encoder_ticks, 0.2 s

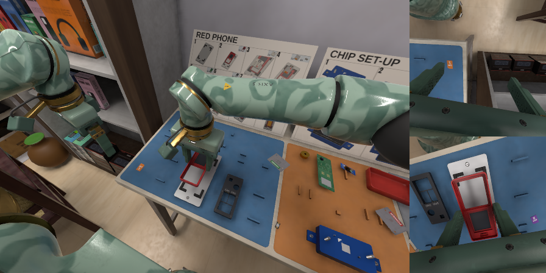R joints 107 -14 -98 81 -112 98 -116, 385 150 76, -1 0 -100, 0 100 0, 51. L joints 139 102 -116 136 141 -131 74, 307 410 120, -1 0 -100, 17 99 -1, 110. Torso joints 266. Base. Head 24 48. Camera 168 33 447, 61 28 -74, 41 -91 0
3265,1887,937,2972,775,3165,731,51,3631,3205,730,3593,3657,562,2891,110,266,0,0,2048,2327,2591

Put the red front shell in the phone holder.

3250,1886,926,2977,763,3149,753,49,3631,3205,730,3593,3657,562,2891,110,266,0,0,2048,2327,2591
